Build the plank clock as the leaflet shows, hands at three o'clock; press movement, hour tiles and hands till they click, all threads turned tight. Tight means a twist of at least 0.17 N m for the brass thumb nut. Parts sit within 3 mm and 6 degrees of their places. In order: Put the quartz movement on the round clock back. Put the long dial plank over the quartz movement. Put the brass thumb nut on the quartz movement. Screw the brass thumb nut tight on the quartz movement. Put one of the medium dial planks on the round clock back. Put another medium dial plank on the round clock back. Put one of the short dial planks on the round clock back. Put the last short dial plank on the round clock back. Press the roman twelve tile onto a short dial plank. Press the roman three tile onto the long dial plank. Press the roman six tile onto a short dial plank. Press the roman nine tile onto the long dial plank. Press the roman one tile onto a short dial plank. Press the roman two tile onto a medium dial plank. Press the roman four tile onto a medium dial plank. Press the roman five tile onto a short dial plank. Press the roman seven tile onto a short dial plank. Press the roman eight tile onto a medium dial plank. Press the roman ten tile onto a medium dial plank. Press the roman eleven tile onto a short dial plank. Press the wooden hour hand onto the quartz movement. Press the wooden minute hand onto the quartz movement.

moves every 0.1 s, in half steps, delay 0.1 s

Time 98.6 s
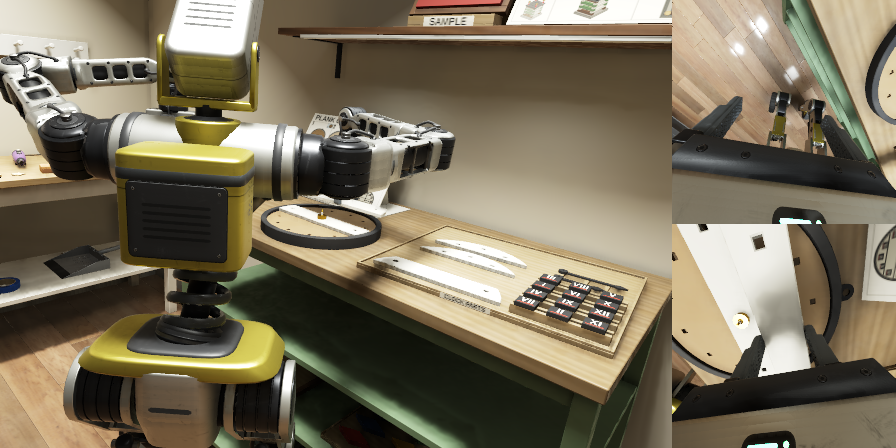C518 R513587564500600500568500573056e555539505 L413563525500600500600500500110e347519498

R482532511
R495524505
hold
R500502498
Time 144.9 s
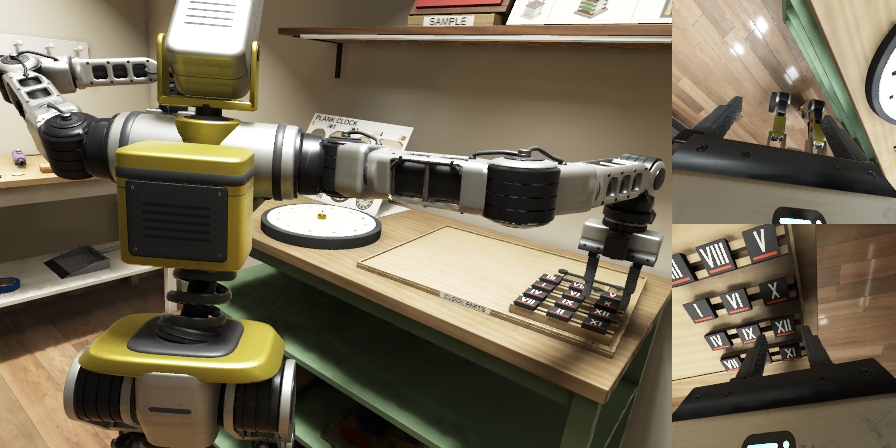C518 R625588436500600500578500437047e564536397 L413563525500600500600500500110e347519497

R502518502
R502526502
R502530502
R502526502
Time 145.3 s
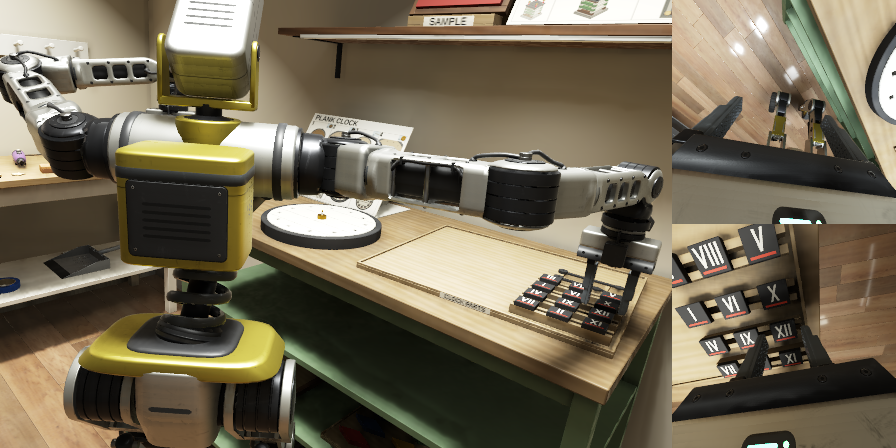C518 R625593436500600500578500437047e564537397 L413563525500600500600500500110e347519497

R502516502
R500508500
hold
hold
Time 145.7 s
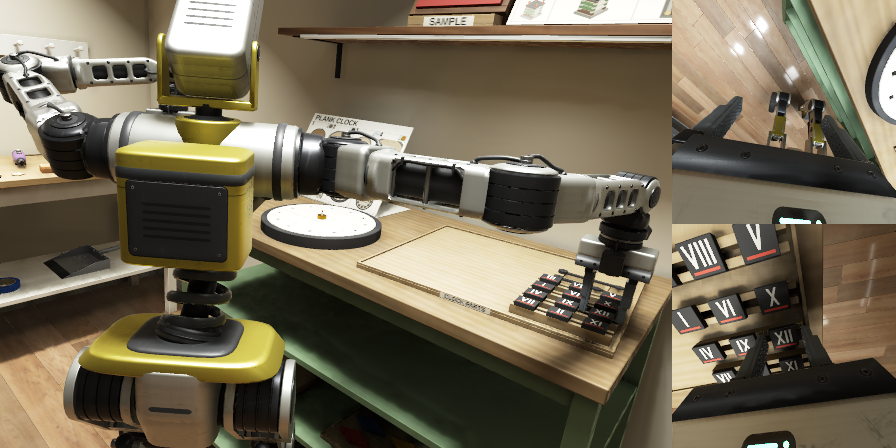C518 R625596436500600500578500437047e565538397 L413563525500600500600500500110e347519497

R500500500500498500460
R500500500500500500460
R500500500500500500460
R500500500500500500490
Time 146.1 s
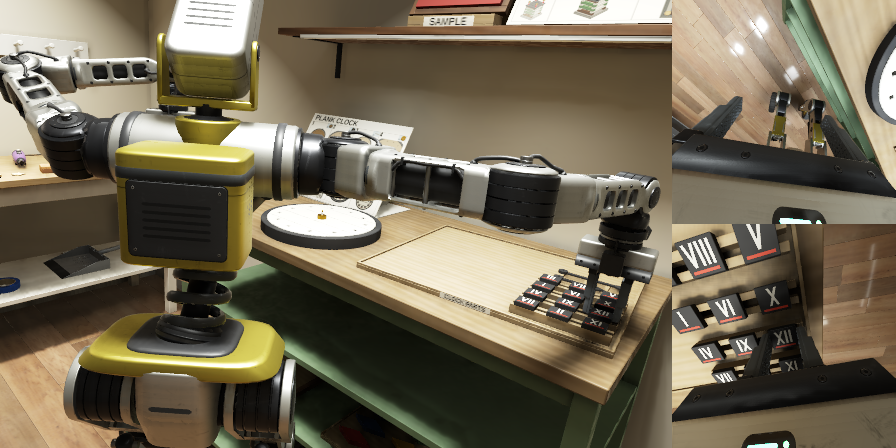C518 R625596436500600500578500438035e565538397 L413563525500600500600500500110e347519497

R500500500500500500490
R500500500500500500490
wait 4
R500486500
R500468502
R492444509e502484502
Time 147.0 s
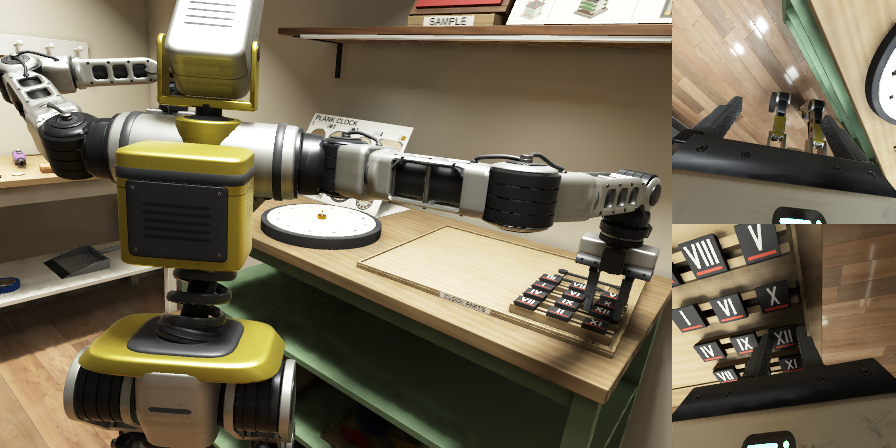C518 R625593436500600500578500438035e564536397 L413563525500600500600500500110e347519497

R483430523e500482502
R464444550e500484502
R445470573500502502500e505488507
R436490587e508498510
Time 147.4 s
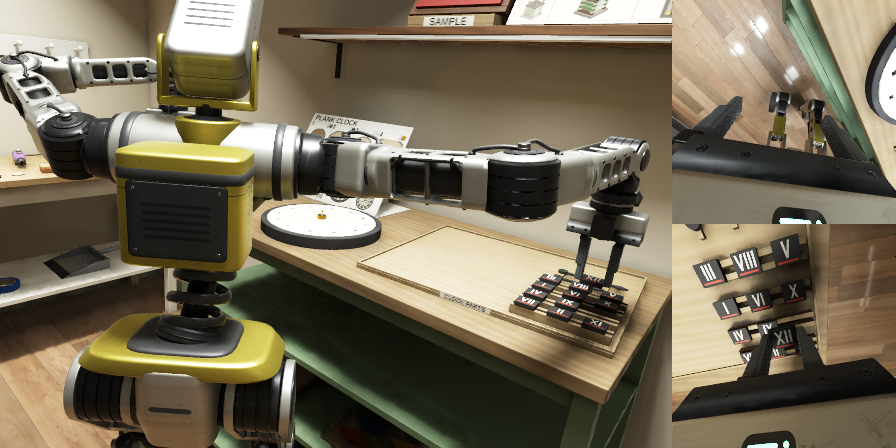C518 R618581446500600500578499437035e565533398 L413563525500600500600500500110e347519497

R434498589
R434500589500502500500
R434500589
R433500591e526504534
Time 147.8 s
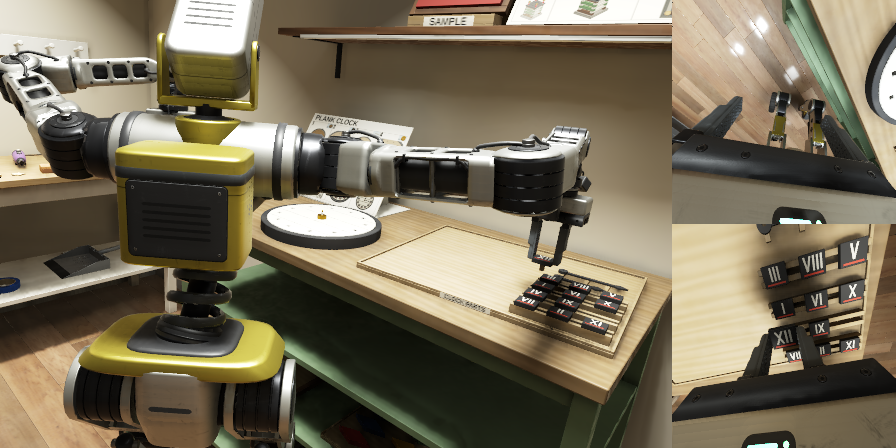C518 R604581465501600499577499436035e568532403 L413563525500600500600500500110e347519498

R434500589502502502500e530510543
R435500589
R435500589
R433502591
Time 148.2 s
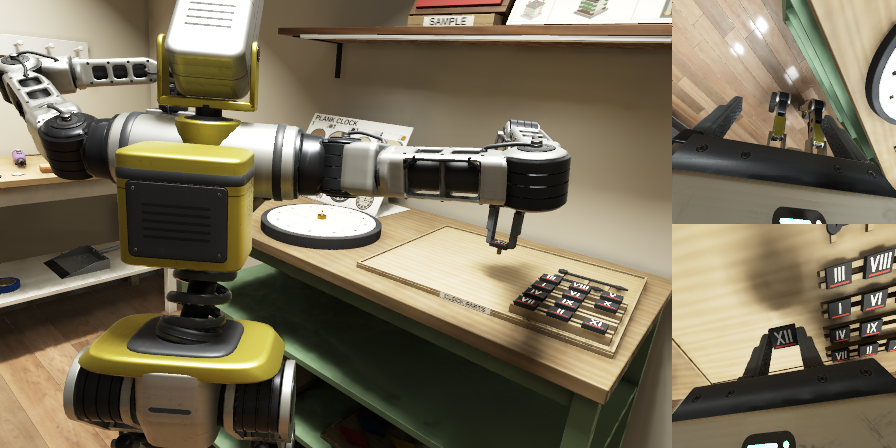C518 R589581484500600500577500436035e575533414 L413563525500600500600500500110e347519497

R434502589502502500500
R434500589
R435500589500502500500
R434500589500502500500
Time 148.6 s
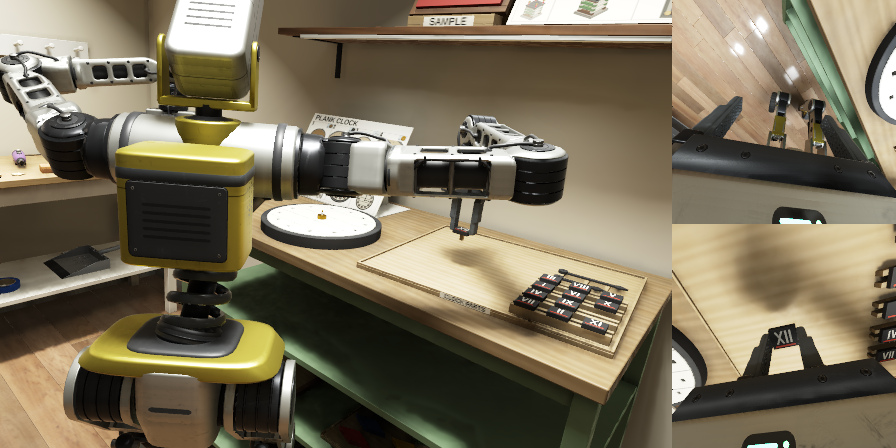C518 R575581503500600500576500435035e582536432 L413563525500600500600500500110e347519497

R434500589
R435500589
R435500589500502500500
R434500589
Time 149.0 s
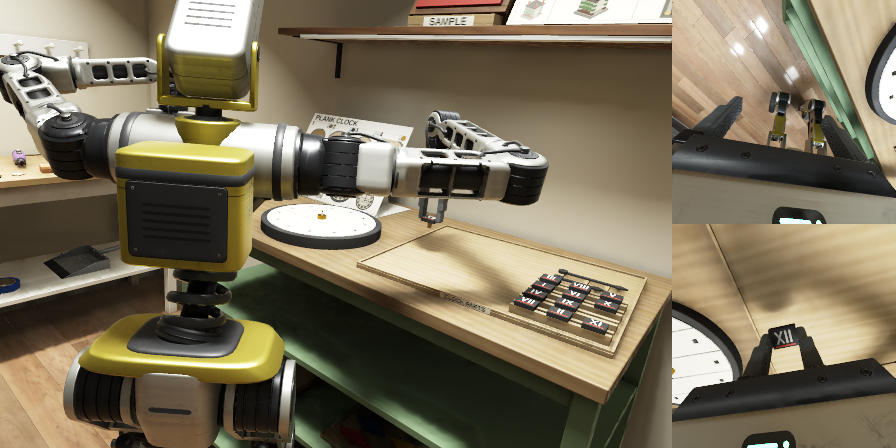C518 R561581523500600499575500434035e583542456 L413563525500600500600500500110e347519497

R434500589e477516606 Le500500500
R434500589502502500500
R434500589
R434502589
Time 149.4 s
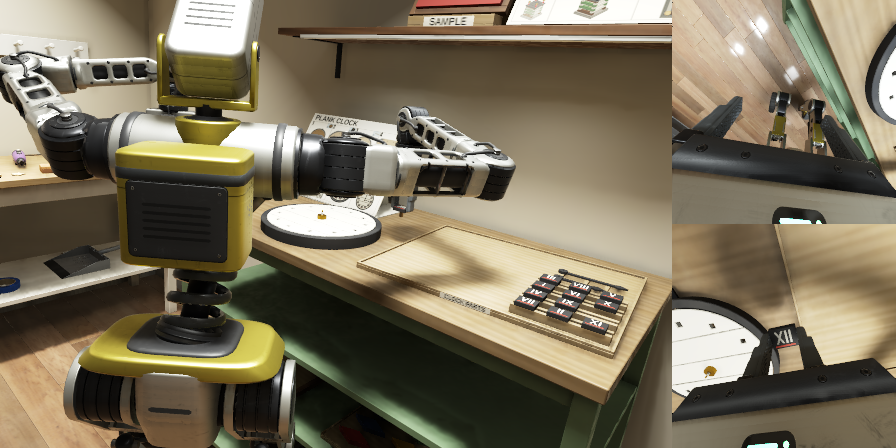C518 R546581542500600500574500433035e576545479 L413563525500600500600500500110e347519497

R435500589
R435500589500502500500
R434500587
R436500587502502500500
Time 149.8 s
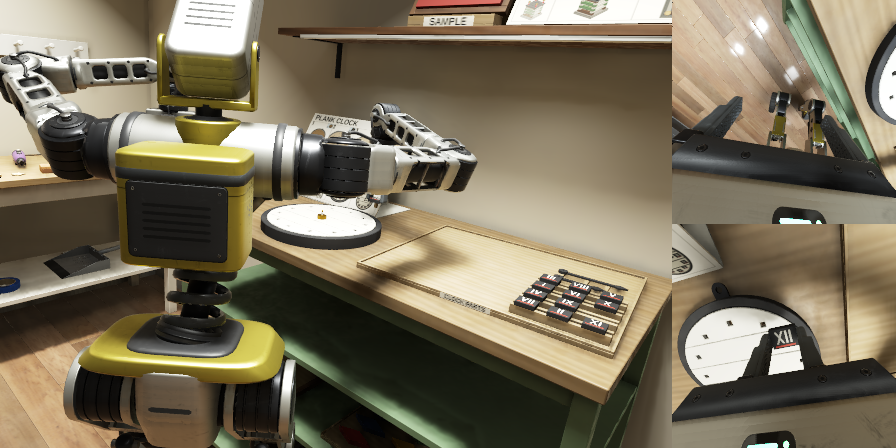C518 R532581561500600499573499432035e562545499 L413563525500600500600500500110e347519497

R441504582
R453518564
R469532545
R485532524
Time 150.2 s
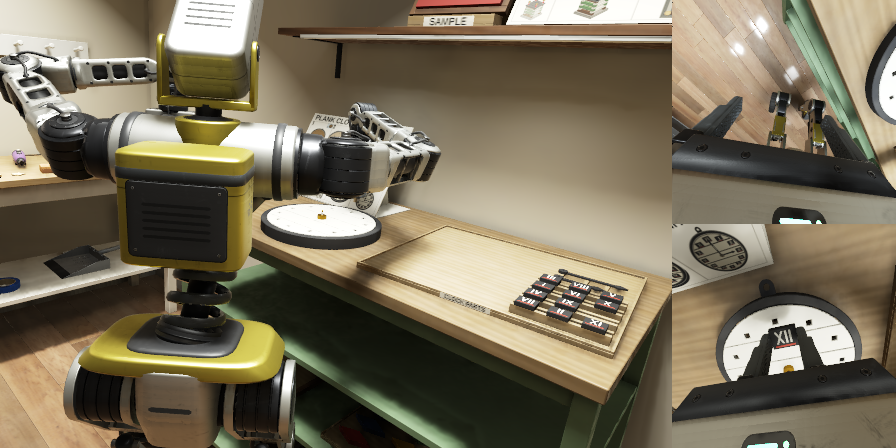C518 R521584575500600499573500432035e548545510 L413563525500600500600500500110e347519497

R494524509
R500514502
hold
hold
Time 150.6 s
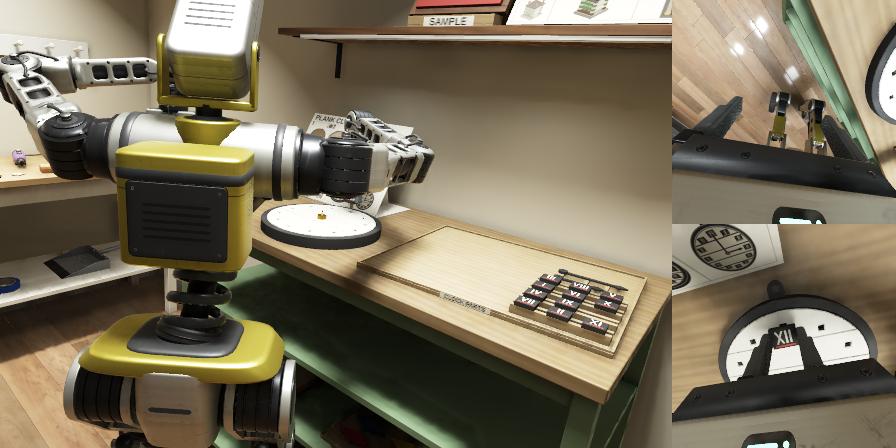C518 R521588576500600500573500432035e547546510 L413563525500600500600500500110e347519497

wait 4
R500508500500502500500
R500520502
R500528502
R500530500
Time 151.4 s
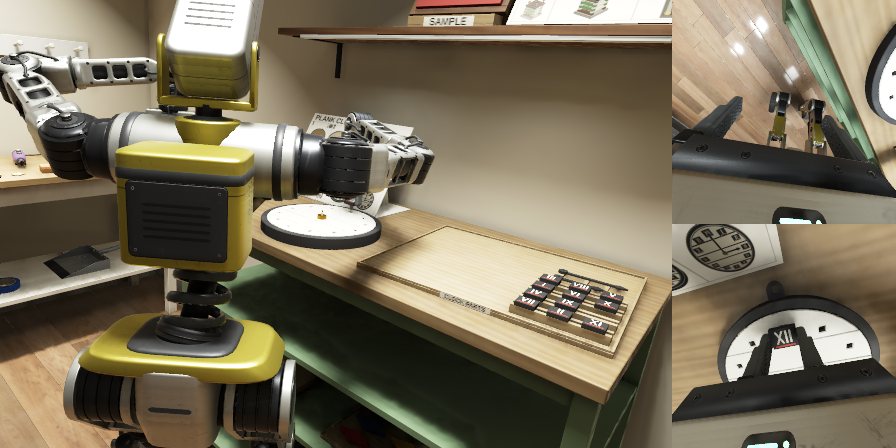C518 R521590576500600500573500431035e547548510 L413563525500600500600500500110e347519497

R500530500
R500532500
R500524500
R500532500
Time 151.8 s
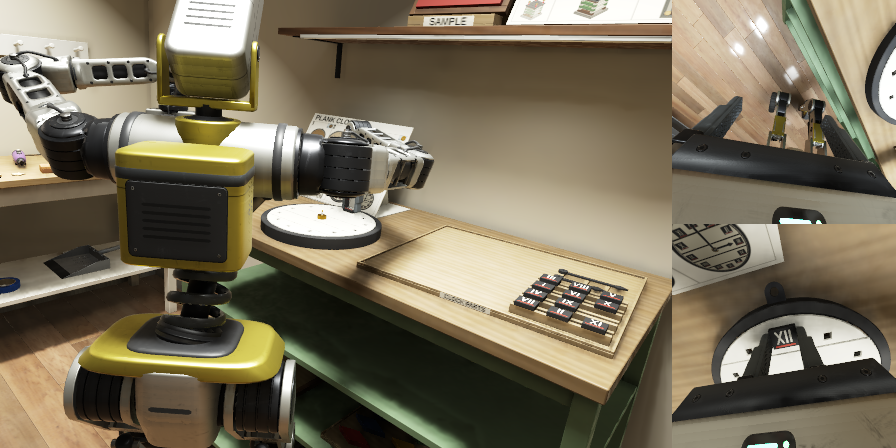C518 R521594576500600501573501431035e547550510 L413563524500600500600500500110e347519497

R500532500498500500500
R502530500
R502522500
R502516500
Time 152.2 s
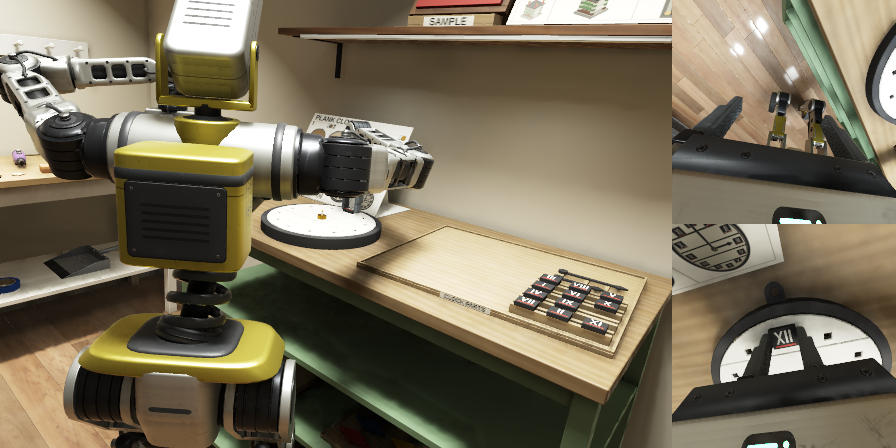C518 R521595576500600501573501431035e547550510 L413563524500600500600500500110e347519497

R502508500
R502504500
hold
R500502500
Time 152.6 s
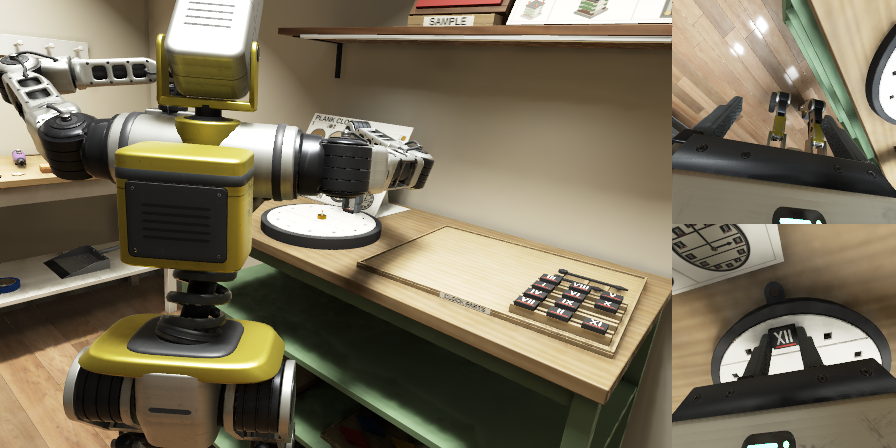C518 R521595576500600500573500431035e548550510 L413563525500600500600500500110e347519497

hold
hold
R500500500
R500496500
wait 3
R500496500500500500512
hold
hold
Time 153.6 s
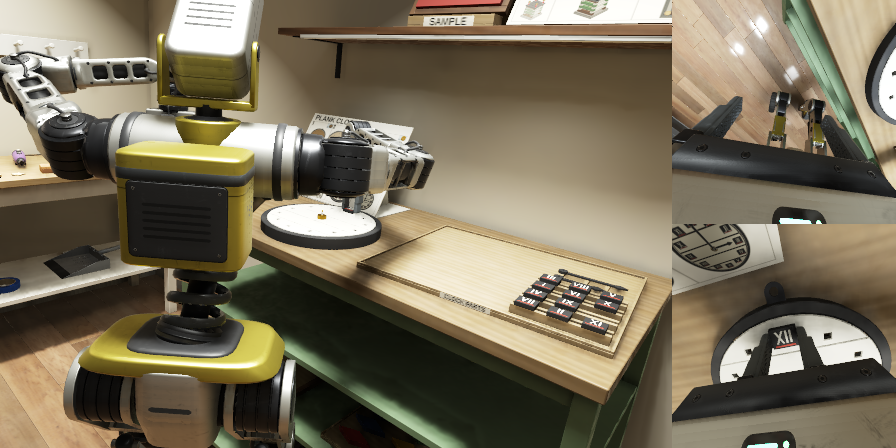C518 R521594576500600501573500431046e548549510 L413563525500600500600500500110e347519497

hold
R500494500
R500482500
R511470488
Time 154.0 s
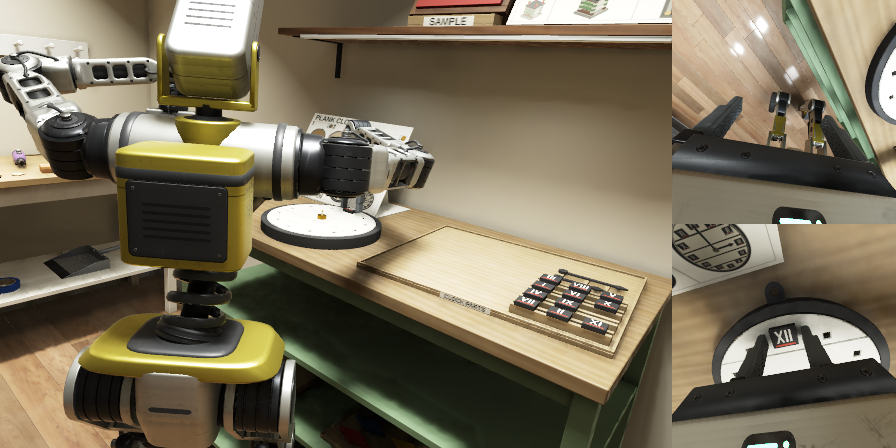C518 R521592576500600500573500431047e547549510 L413563525500600500600500500110e347519497

R529462469
R551468449500498500500
R566484434
R574498425
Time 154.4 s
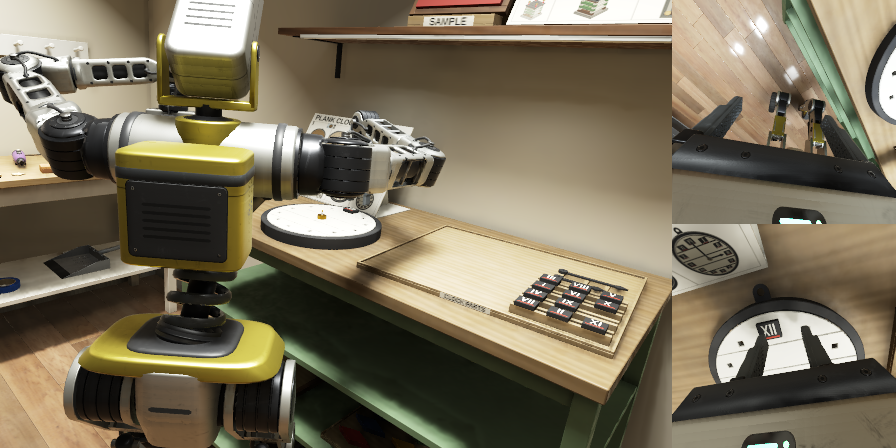C518 R528586568500600501573500432047e559547502 L413563525500600500600500500110e347519497

R575500421498498500500
R575500421
R575500421
R575502421500498502500
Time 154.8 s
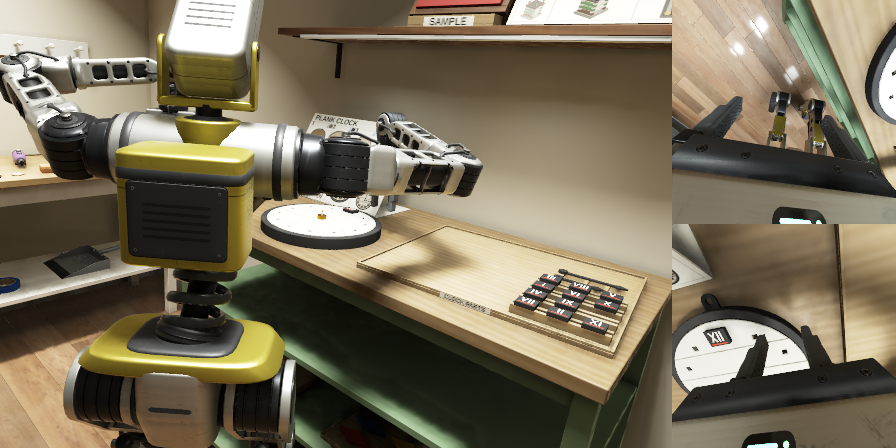C518 R546586549500600500574500433047e573547484 L413563525500600500600500500110e347519497

R574500423
R576500423498498500500
R575500421
R575500421498498500500
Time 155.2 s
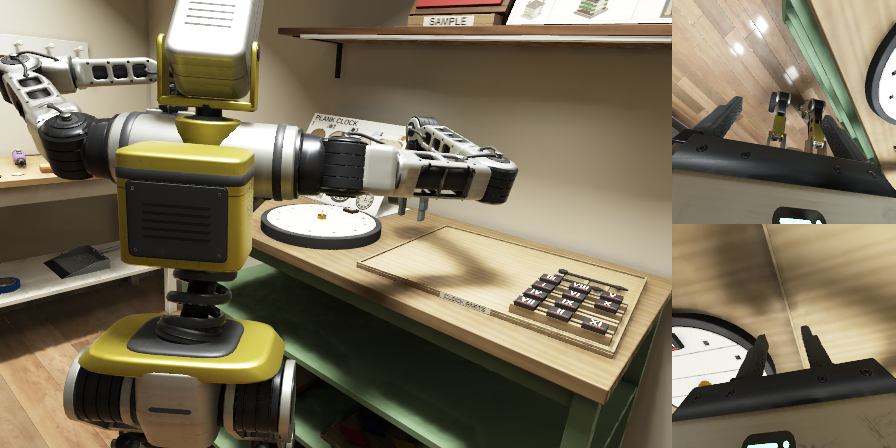C518 R561586535500600500575500434047e581544464 L413563525500600500600500500110e347519497

R575500421500498500500
R574500423500498500500
R576500423
R574500423498498500500
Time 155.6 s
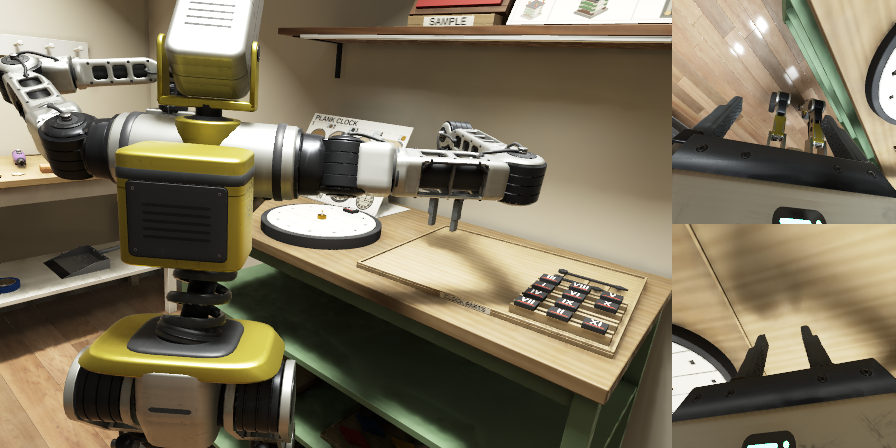C518 R577586518500600500576500435047e583538444 L413563525500600500600500500110e347519497

R575500421e491482421
R575500421500498500500
R576500423500498500500
R576500423
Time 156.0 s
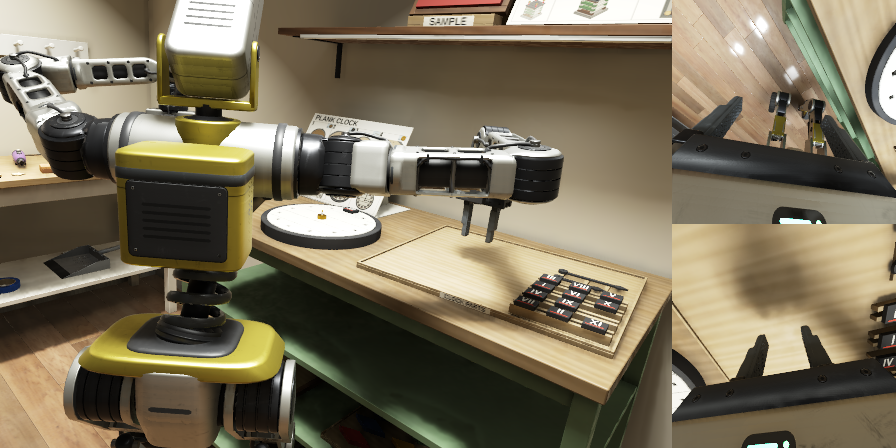C518 R593586501500600500577500436047e581534428 L413563525500600500600500500110e347519497

R574500423500498500500
R574498423
R572500425e487498465
R564500433498498498500
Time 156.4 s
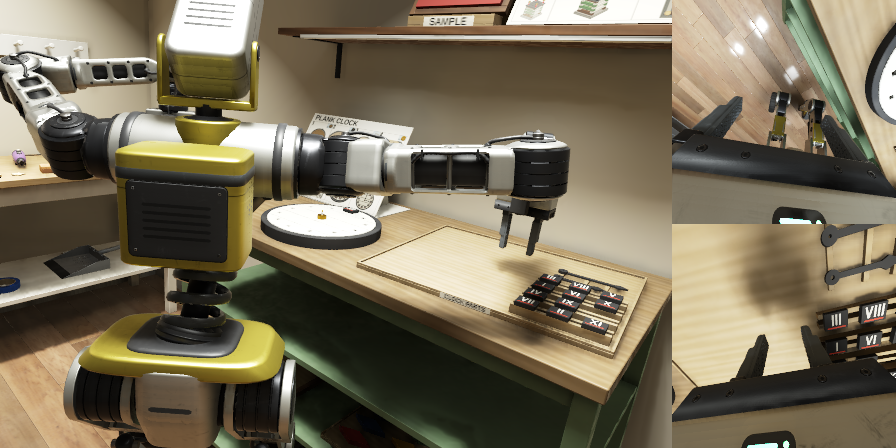C518 R611586483499600500577501437047e577532419 L413563525500600500600500500110e347519497

R552502445
R536506462
R520512480500500500500
R507512493
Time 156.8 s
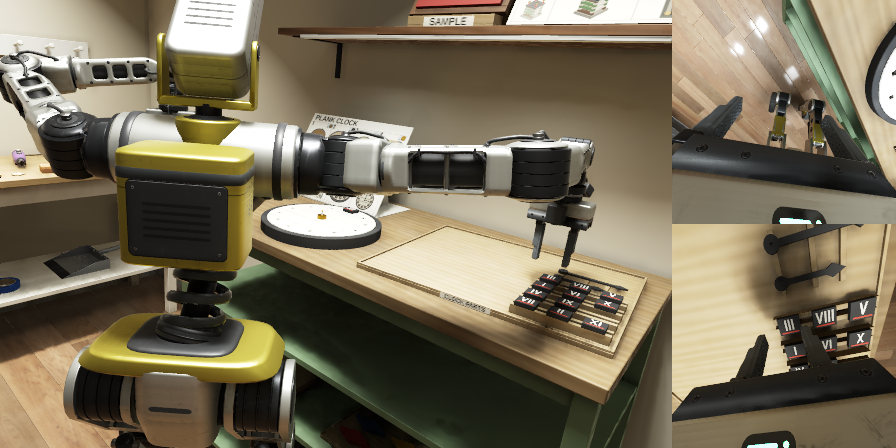C518 R619587474500600500578500437047e576532416 L413563525500600500600500500110e347519497

hold
R500502500
hold
hold
hold
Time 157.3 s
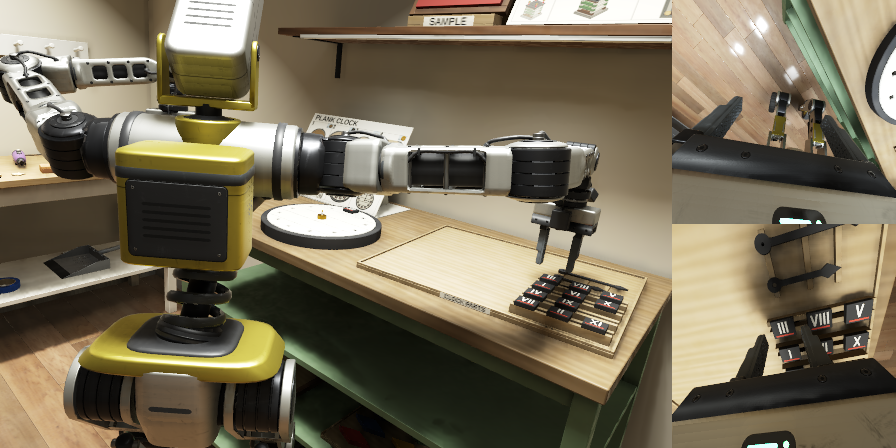C518 R620589474500600500578500437047e576532416 L413563525500600500600500500110e347519497

R500508500
R500516500
R500526502
R500530502
R500526500
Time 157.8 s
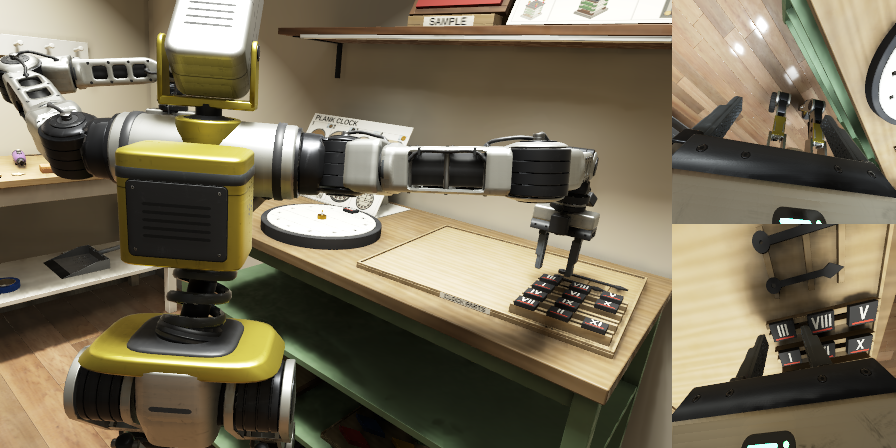C518 R620593474500600500578500437047e576532417 L413563525500600500600500500110e347519497

R500516500
R500508500
hold
hold
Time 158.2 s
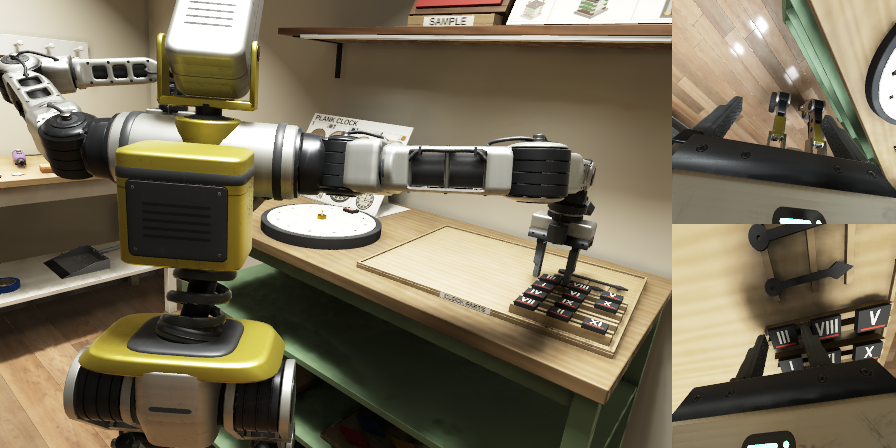C518 R620596474500600500578500437047e576532417 L413563525500600500600500500110e347519497

R500500500500498500460
R500500500500500500460
R500500500500500500462
hold
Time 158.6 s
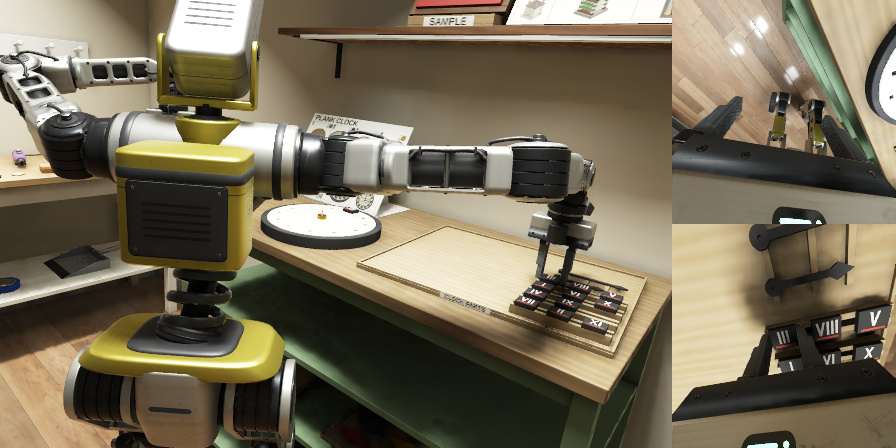C518 R620596474500600500578500438035e576532417 L413563525500600500600500500110e347519497

hold
hold
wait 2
R500486500
R498468502
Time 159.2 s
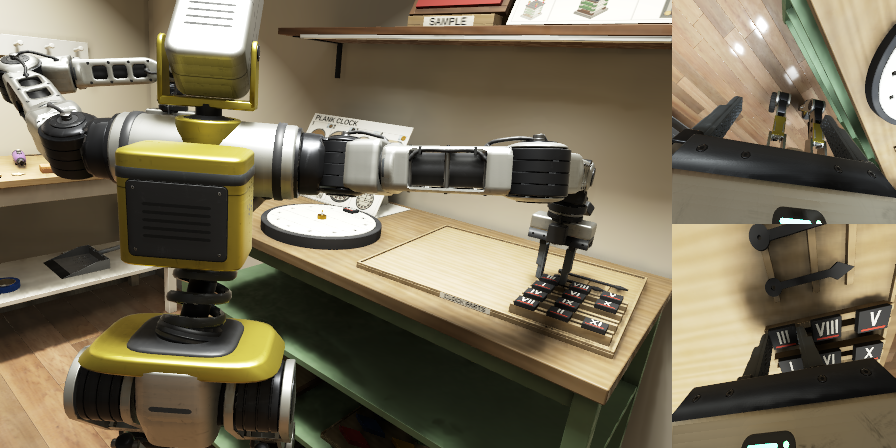C518 R620595474500600500578500438035e576532417 L413563525500600500600500500110e347519497

R489444506e498496498
R475430513e498498498
R449444533500502500500e500498500
R423470550e503496507
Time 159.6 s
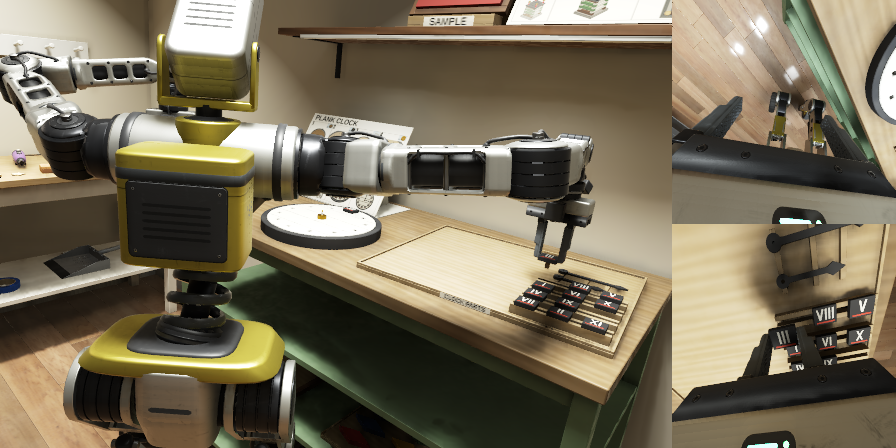C518 R614582477501600500578500437035e576531416 L413563525500600500600500500110e347519497

R409490559500502502500e506498513
R405500559500502502500e509506518
R405502559
R405500559500502500500
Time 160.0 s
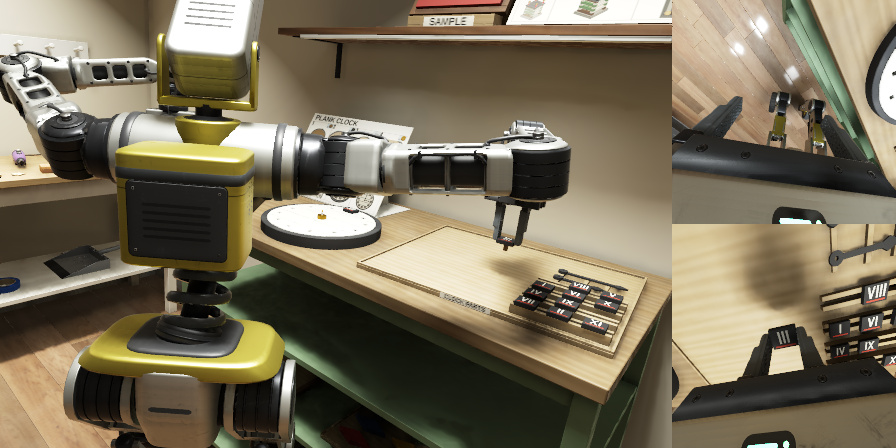C518 R591581491501600500577499436035e578532420 L413563525500600500600500500110e347519498

R405500559500504502500
R407500559
R407500559
R405502559500502500500
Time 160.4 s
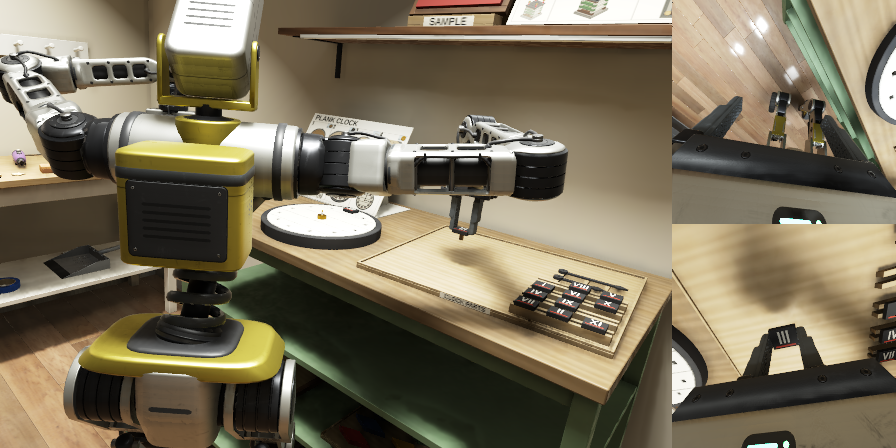C518 R573581502500600500576500435035e581534431 L413563525500600500600500500110e347519497

R405502559502504500500
R407500559
R407500559500502502500
R405500559
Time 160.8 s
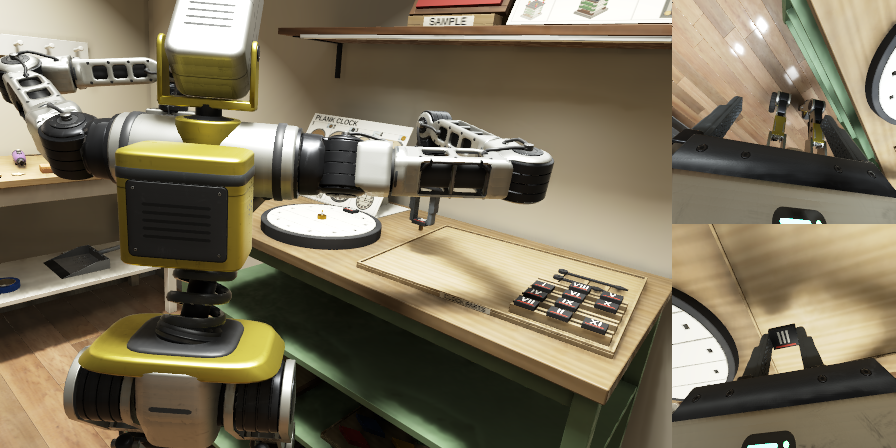C518 R553581515500600500575500434035e583540451 L413563525500600500600500500110e347519497

R407500559500502500500
R407500559502504500500e475522607
R409500559
R414502554500502500500
